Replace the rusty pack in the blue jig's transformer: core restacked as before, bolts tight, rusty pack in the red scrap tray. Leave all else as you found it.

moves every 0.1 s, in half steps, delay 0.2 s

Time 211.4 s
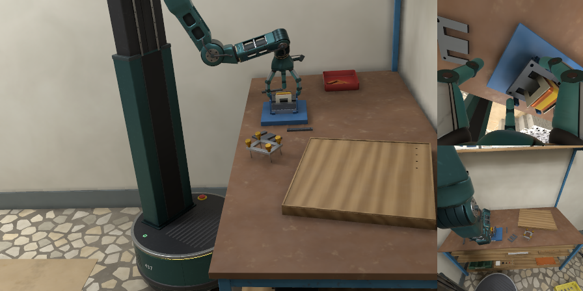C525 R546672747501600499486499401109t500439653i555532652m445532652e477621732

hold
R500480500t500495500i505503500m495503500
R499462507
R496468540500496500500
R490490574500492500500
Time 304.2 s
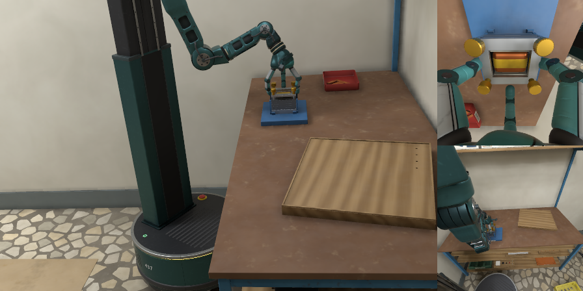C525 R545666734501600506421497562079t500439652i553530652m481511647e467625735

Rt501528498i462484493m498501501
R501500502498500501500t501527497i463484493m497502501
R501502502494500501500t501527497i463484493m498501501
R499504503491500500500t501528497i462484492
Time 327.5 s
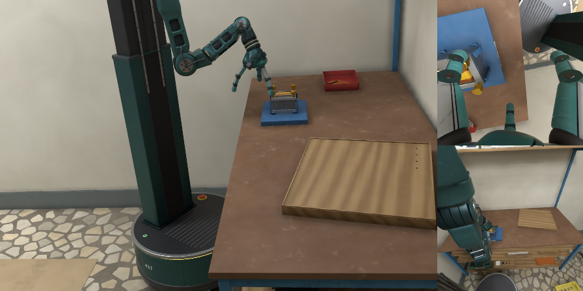C525 R515660735492599509435488575148t500412651i573542653m427542653e449629734

R513500525t500505502
R518500522t500504501
R520502512t500501500
R518500504t500498499
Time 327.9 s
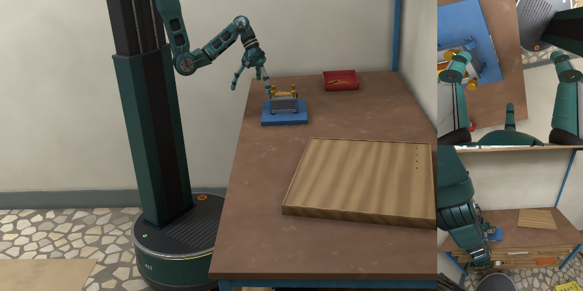C525 R516660739492599509434488575148t500418654i573542653m427542653e450629734

R517498498t500497499
R517498494t500495499
R516500487t500494498
R515500481t500492497
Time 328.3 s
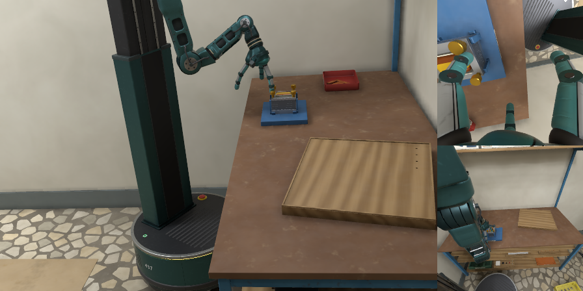C525 R519660740492599509434487574148t500421654i573542653m427542653e454628735

R509500478t500491497
R501500475t500490496
R492500475t500491497
R485500479t500494497
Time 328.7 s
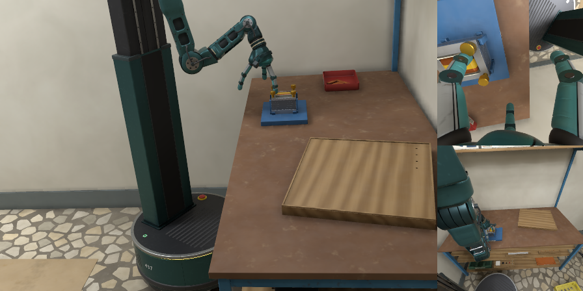C525 R522660737492599510432488573148t500416653i573542653m427542653e455628735

R480500488t500499499
R479500495t500502501
R481502503t500504502
R483502506t500506503
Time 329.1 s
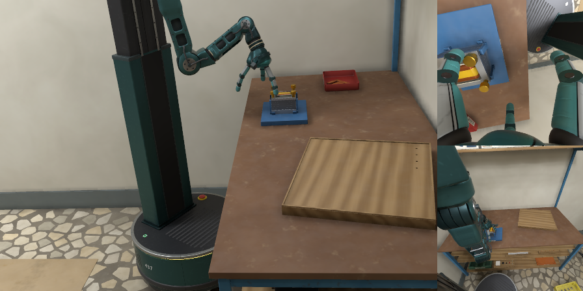C525 R518660734492599509433488574148t500408649i573542653m427542653e452629734

R484500513t500509504
R487500518t500511505
R492500524t500514505
R499500530t500515506
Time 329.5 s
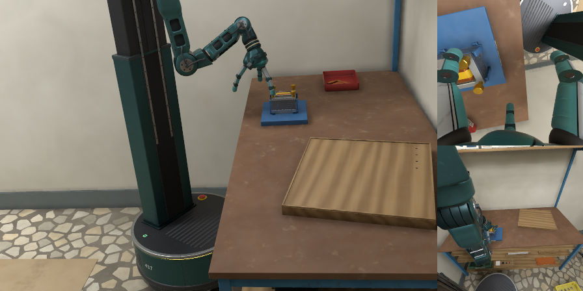C525 R515660735492599509435488575148t500406649i573542653m427542653e449629734

R510500529t500515505
R519500524t500509503
R520502512t500499500
R517500503t500494499
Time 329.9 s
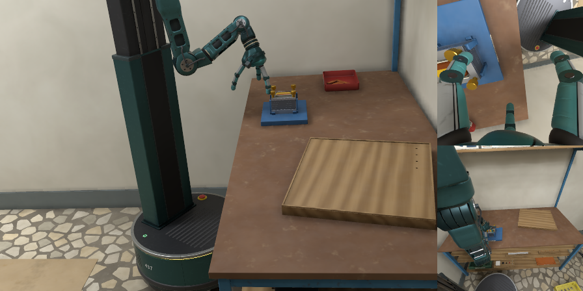C525 R516660740492599509434488574147t500422655i573542653m427542653e451629734

R516498496t500494498
R516500492t500496498
R516500487t500494498
R513500482t500492497
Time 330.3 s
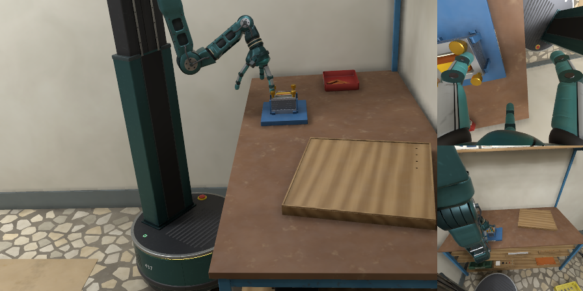C525 R520660740492599509433488574148t500422655i573542653m427542653e454628735

R507500479t500491497
R499500476t500490496
R490500476
R483500479t500495498
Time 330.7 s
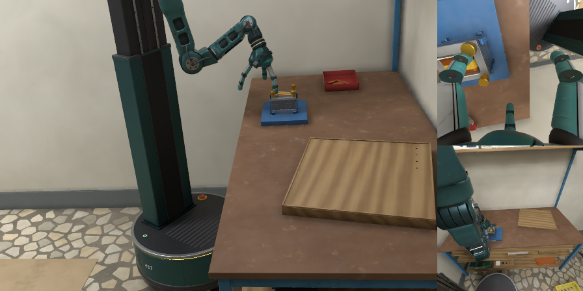C525 R522660737492599510432488573148t500415652i573542653m427542653e455628735

R480500488
R479500495t500502501
R481500503t500504502
R484500508t500507503
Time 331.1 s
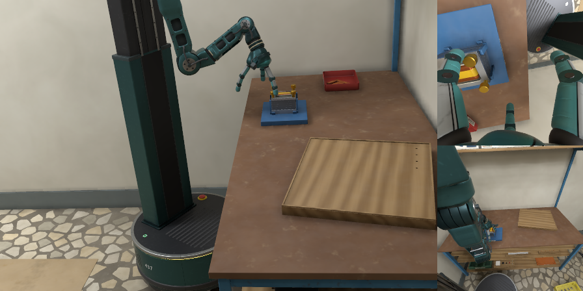C525 R518660734492599509433488574148t500408649i573542653m427542653e452629734

R485500514t500509503
R488500520t500511504
R492500524t500513505
R501500529t500514506
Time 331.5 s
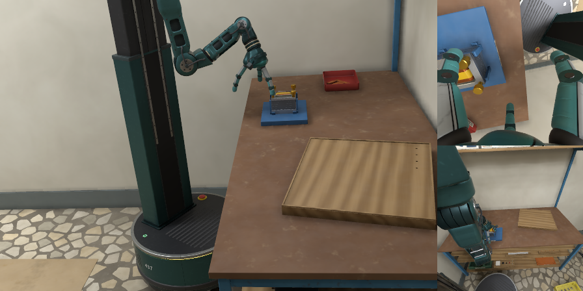C525 R515660735492599509435488575148t500407649i573542653m427542653e449629734

R512500528t500513505
R521500523t500508503
R519502511t500499500
R517500503t500495498
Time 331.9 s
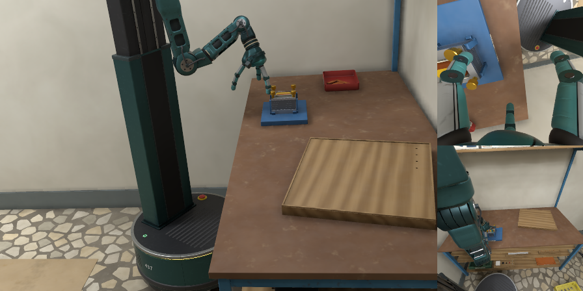C525 R516660740492599509434488574148t500422655i573542653m427542653e451629735

R516498496t500494498
R516500492
R512500492t500494498
Rt500492497
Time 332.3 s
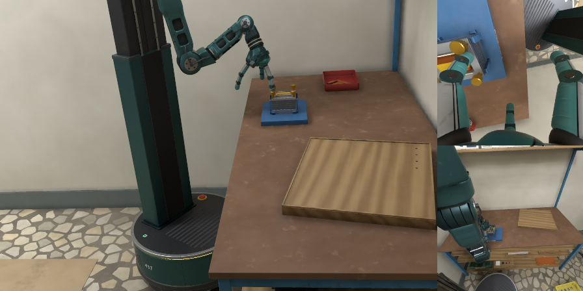C525 R520661740492599509433488574148t500421654i573542653m427542653e454628735

Rt500492497
R502500495t500492497
Rt500492497
hold
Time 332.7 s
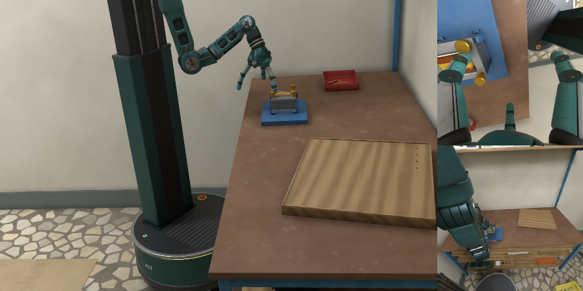C525 R521661740492599509433487573148t500418653i573542653m427542653e454628735

Rt500493497
hold
R500498491
R502498486
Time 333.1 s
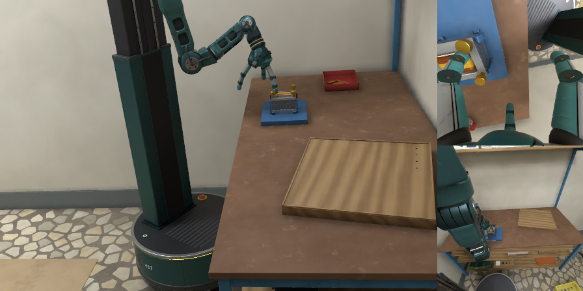C525 R521661739492599510433487573148t500414652i573542653m427542653e454628735

R502500481t500497499
R498500479t500498499
R492500479t500501500
R487500484t500503501
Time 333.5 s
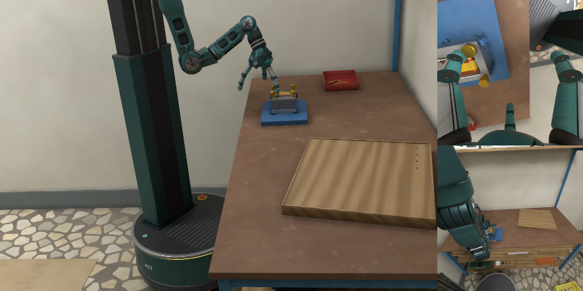C525 R521661736492599509433488573148t500410650i573542653m427542653e454628734

R484500490t500504502
R482500496t500505503
R480500501t500507503
R481500507t500508503
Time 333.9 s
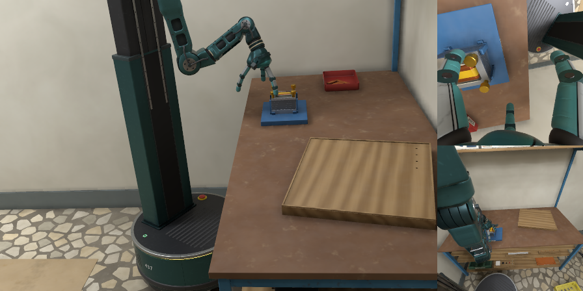C525 R519661734492599509433488574148t500409650i573542653m427542653e452628734

R482500513t500510504
R486500521t500511504
R493500526t500513505
R501500529t500513505
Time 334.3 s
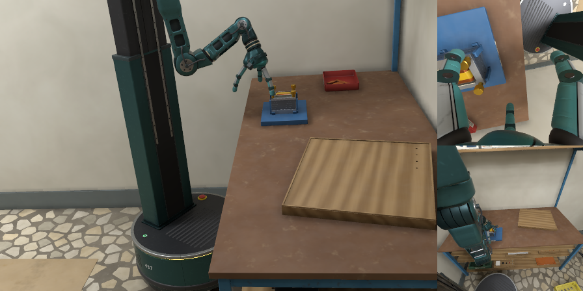C525 R515661735492599509435488575148t500410650i573542653m427542653e449629734

R509500527t500510503
R517502521t500504501
R516502510t500496499
R517500503t500493498
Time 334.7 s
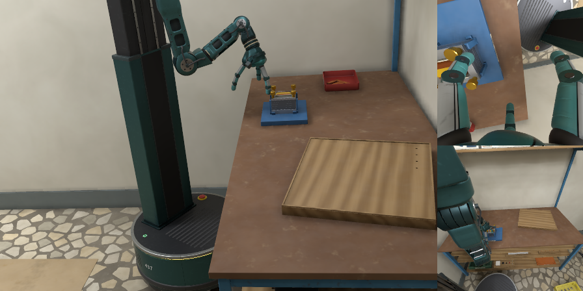C525 R516661740492599509434488574147t500423655i573542653m427542653e450629734

R517498498t500494498
R517498494t500495498
R516500487t500493498
R513500482t500492497
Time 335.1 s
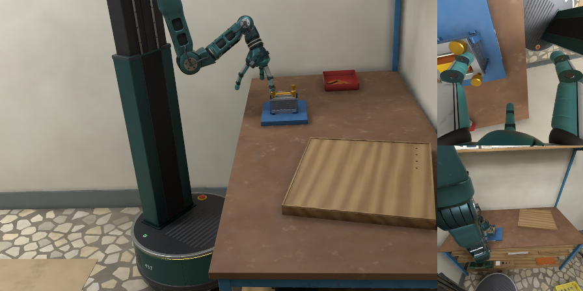C525 R519661740492599509433487574148t500421655i573542653m427542653e454628735

R506500477t500491497
R499500476t500491496
R490500476
R484500481t500496498
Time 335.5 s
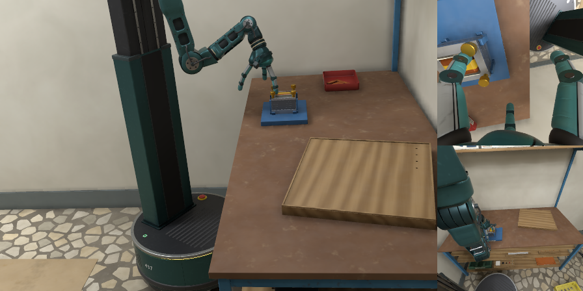C525 R522661737492599510433488573148t500414652i573542653m427542653e455628734

R480500488
R480500496t500503501
R481500503t500505502
R481500507t500507503
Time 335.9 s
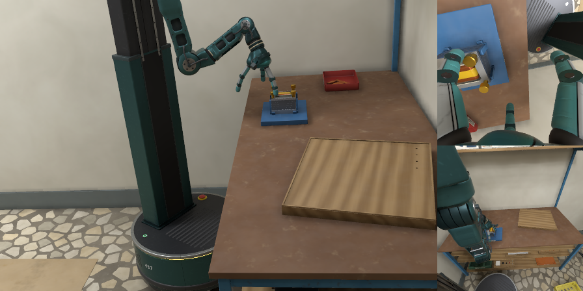C525 R518661734492599509433488574148t500408649i573542653m427542653e451629734

R484500513t500509504
R488500520t500511505
R493500526t500514506
R501500529t500515506
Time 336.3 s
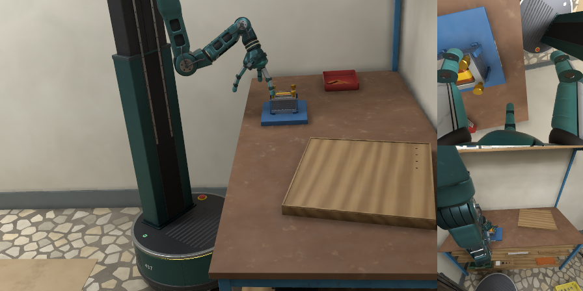C525 R515661735492599509435488575148t500407649i573542653m427542653e449629734

R510500529t500514505
R518500522
R519502511t500498499
R519500502t500494498
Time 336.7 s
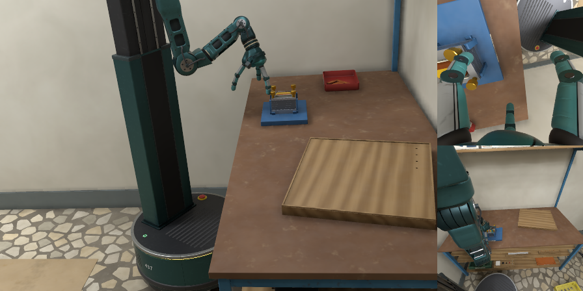C525 R516661740492599509434488574147t500423655i573542653m427542653e450629734

R516498496t500493498
R514498493
R516500487t500494498
R513500482t500492497
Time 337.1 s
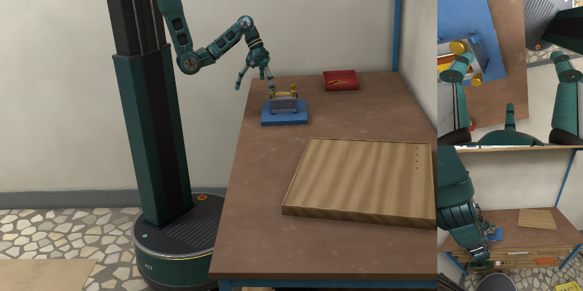C525 R519661740492599509433487574148t500421655i573542653m427542653e454628735

R506500477t500491497
R498500474t500490496
R490500476t500490496
R483500479
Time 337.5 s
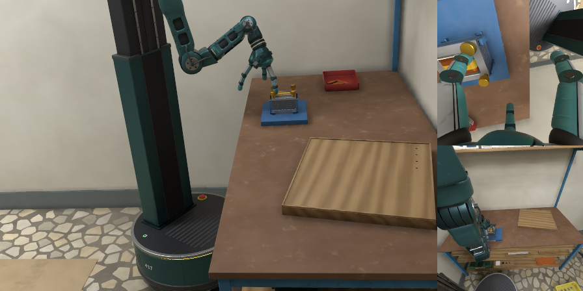C525 R522661737492599510432488572148t500416653i573542653m427542653e454628734

R479500486
R479500495t500503501
R481500503t500505502
R482500509t500507503
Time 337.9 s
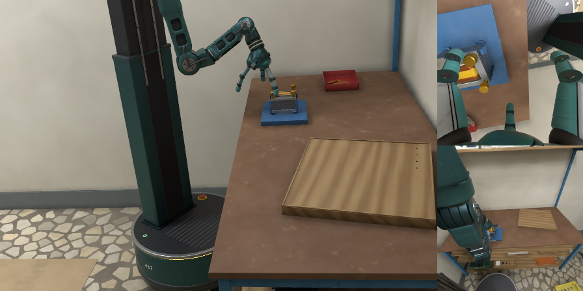C525 R518661734492599509433488574148t500408649i573542653m427542653e451629734

R483500515t500509504
R488500520t500511505
R495500525t500514506
R501500529t500516506
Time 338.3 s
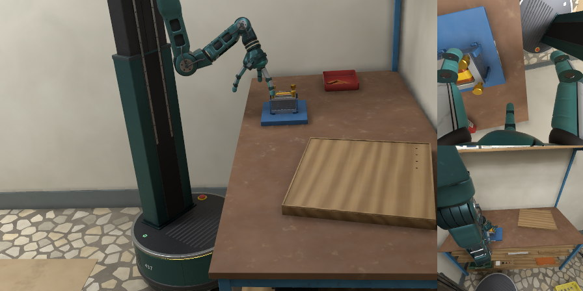C525 R515661735492599509435488575148t500406648i573542653m427542653e449629734

R510500529t500515505
R521500523
R519502511t500498500
R518500500t500493498
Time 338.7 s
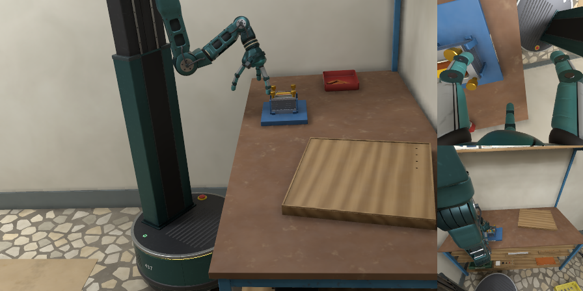C525 R516661740492599509434488574147t500423655i573542653m427542653e451629734

R516498496
R516498492t500495498
R515500486t500493498
R512500480t500492497
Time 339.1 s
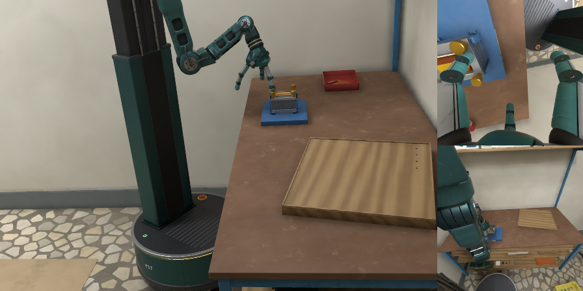C525 R520661740492599509433487574148t500422655i573542653m427542653e454628735

R506500477t500491497
R498500474t500490496
R490500476t500491496
R481500480
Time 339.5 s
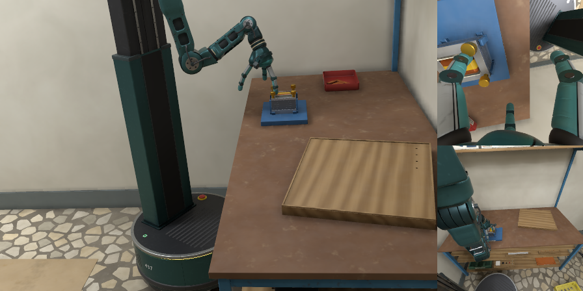C525 R522661737492599510432488573148t500415653i573542653m427542653e454628734

R479500488
R480500496t500502501
R482500505t500504502
R483500511t500507503
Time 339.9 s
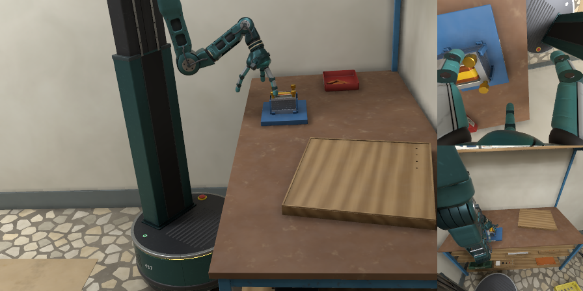C525 R518661734492599509433488574148t500408649i573542653m427542653e451629734

R485500514t500509504
R488500520t500512505
R495500525t500514506
R503500528t500516507
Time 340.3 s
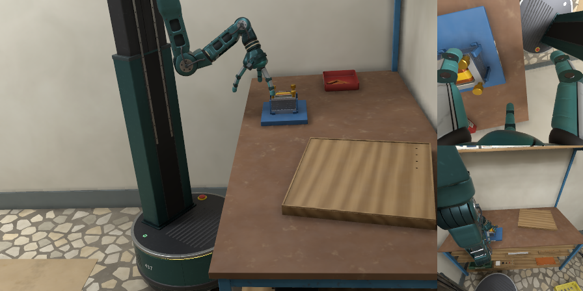C525 R515661735492599509435488575148t500406648i573542653m427542653e449629734

R512500528t500514505
R521500523
R521502510t500498499
R518500500t500493498
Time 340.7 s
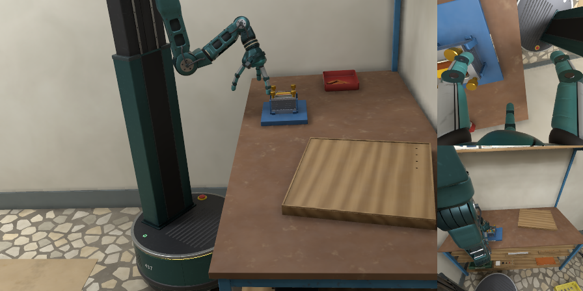C525 R516661740492599509434488574147t500423655i573542653m427542653e451629734

R515498495t500493498
R513500491t500495498
R513500491t500493498
R509500491t500491497
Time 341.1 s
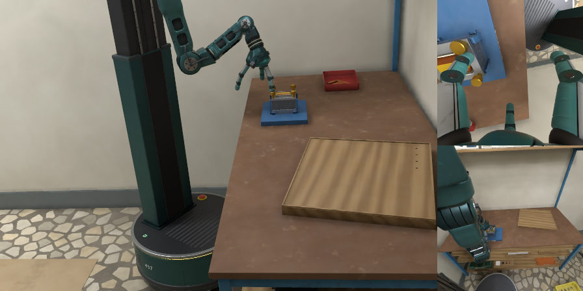C525 R520661740492599509433487573148t500422655i573542653m427542653e454628735

Rt500491497
R501500493t500491496
Rt500491496
hold
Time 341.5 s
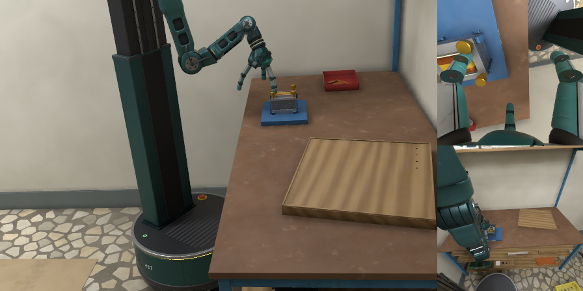C525 R521661739492599510433487573148t500418654i573542653m427542653e454628735

Rt500492497
R501498493t500493497
R502498486
R501500479
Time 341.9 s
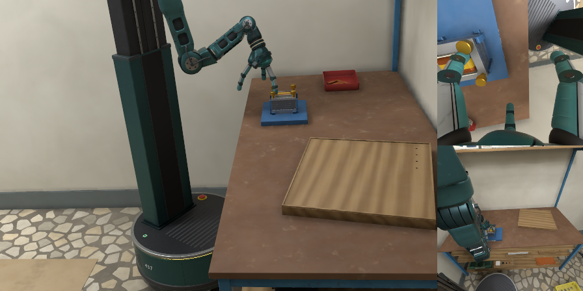C525 R521661739492599510433487573148t500413652i573542653m427542653e454628735

R496500479t500499500
R491500482t500502501
R489500487t500504502
R485500492t500505502
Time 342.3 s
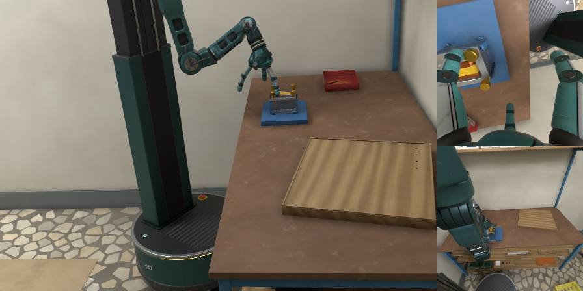C525 R521661735492599509433488574148t500409650i573542653m427542653e454628734

R481500498t500506502
R479500504t500507503
R480500510t500508503
R483500515t500511504
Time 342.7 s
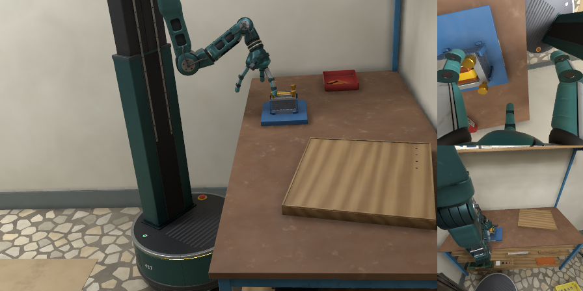C525 R518661734492599509434488574148t500409649i573542653m427542653e451629734

R486500521t500513505
R490500525t500516506
R499500530t500518507
R508500530t500519507
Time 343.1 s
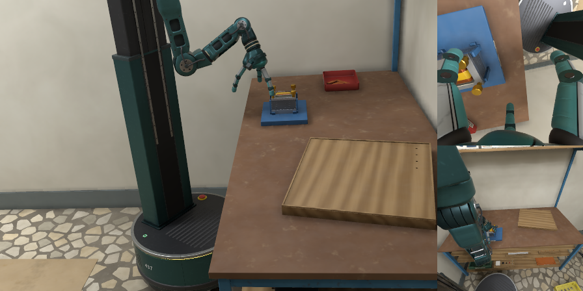C525 R515661735492599509435488575148t500407649i573542653m427542653e449629734

R517500529t500518506
R526500525t500513504
R527502513t500504501
R520500499t500492498
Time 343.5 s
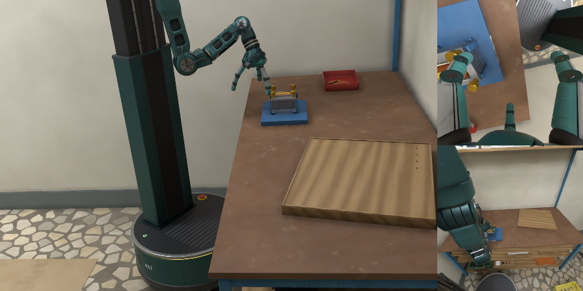C525 R517661740492599509435488575145t500426656i573542653m427542653e451629735

R514498488t500490497
R511498486t500492498
R509500482t500493498
R505500479t500491497
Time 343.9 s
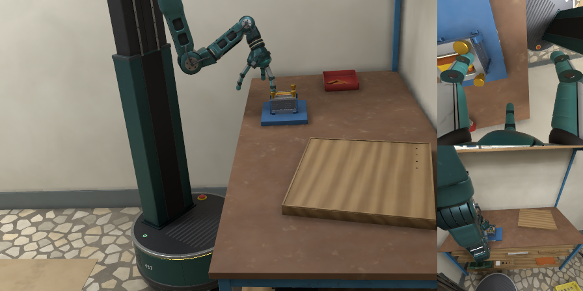C525 R520661739492599510433487573147t500423655i573542653m427542653e454628735

R501502475t500488496
R495502473t500485494
R488502472t500481493
R483502475t500480492
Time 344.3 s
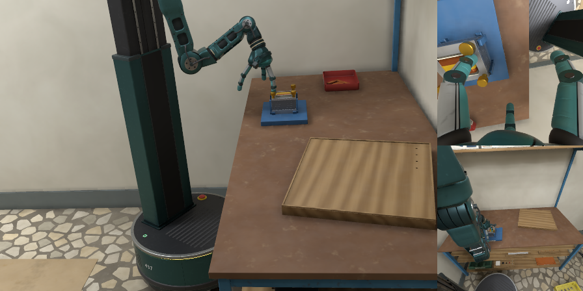C525 R521661737492599509432488572145t500426656i573542653m427542653e453628734

R481502480t500480492
R477502485t500481492
R475500490t500483493
R475500495
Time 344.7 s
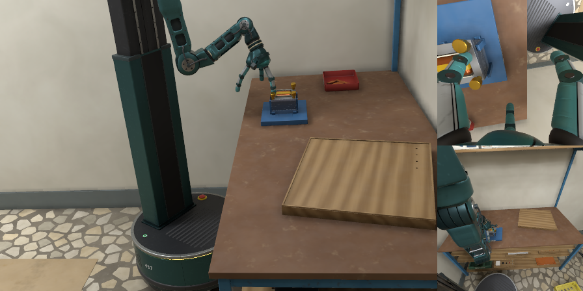C525 R518661736492599510431487571148t500416652i573542653m427542653e450629734

R476498501
R479496506t500494497
R485496514t500498499
R494498519t500500499
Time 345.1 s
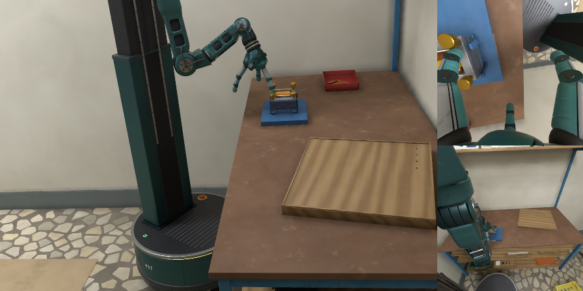C525 R515661738492599511430487570148t500407649i573542653m427542653e448629734

R503498528t500498499
R509498540t500501500
R510498546t500506503
R505498547t500507504
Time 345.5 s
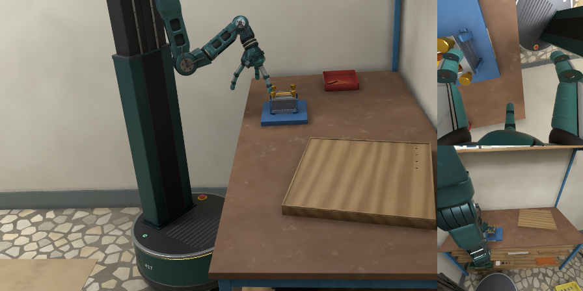C525 R515661744492599509433488573148t500408649i573542653m427542653e450629735

R504498538t500506503
R504498530
R510498524
R517500521
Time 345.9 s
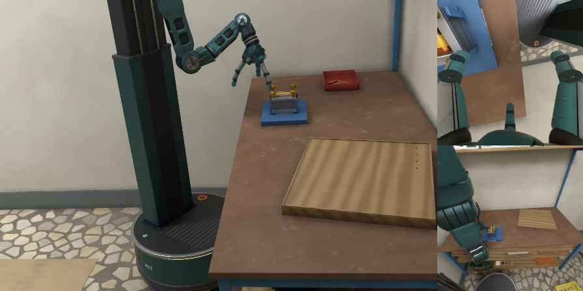C525 R516660753492599509434488574148t500415653i573542653m427542653e453628737

R520502512
R521500505
R520498499
R518498495
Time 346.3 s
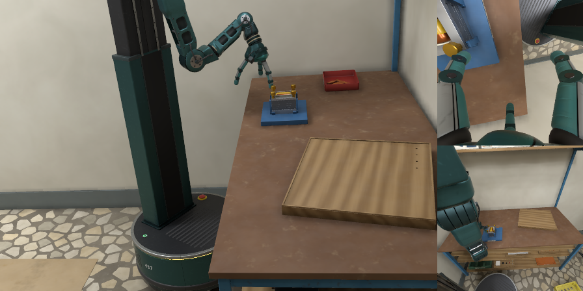C525 R520660756492599509434488574148t500419654i573542653m427542653e457627739

R517500489t500495498
R514502484
R508502480t500494498
R503500479
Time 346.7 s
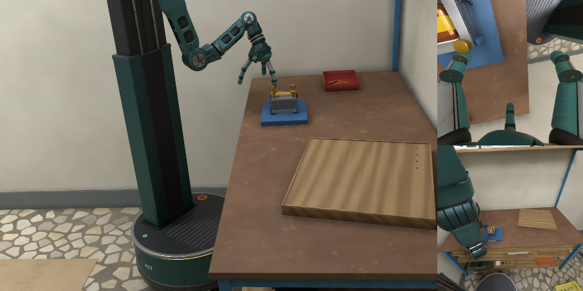C525 R523660755492599509433488573148t500419654i573542653m427542653e460627740

R495500478t500494498
R488500477t500495498
R482500482t500498499
R479500490t500501500
